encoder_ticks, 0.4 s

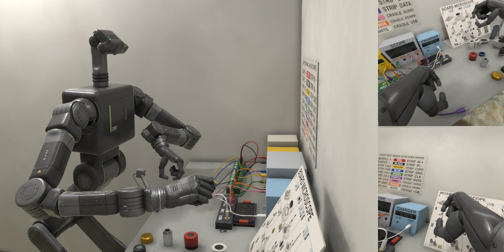R joints 15 53 -8 91 -49 26 130, 562 -333 938, 54 64 -54, 71 1 71, 10, tips 18 29 107, 18 64 108, 7 44 74, -10 40 66, -22 39 59. L joints 52 21 -81 133 13 -93 102, 324 -64 860, 1 -43 -90, -100 2 -2, 8, tips 18 -30 107, 18 -63 108, 6 -43 75, -10 -40 66, -21 -39 60. Torso joints 264. Base. Camera 837 -1212 1339, -34 92 -21, 94 34 -5
2217,2646,1960,3083,1488,2348,3532,10,18,29,107,18,64,108,7,44,74,-10,40,66,-22,39,59,2643,2284,1124,3561,2196,994,3206,8,18,-30,107,18,-63,108,6,-43,75,-10,-40,66,-21,-39,60,264,0,0,2048

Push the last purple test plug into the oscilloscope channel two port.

2218,2648,1959,3082,1488,2346,3535,10,18,29,107,17,64,108,7,44,74,-10,40,66,-21,39,59,2555,2308,1019,3564,2065,1050,3239,8,18,-30,107,18,-63,108,6,-43,75,-10,-40,67,-21,-39,60,263,0,0,2048
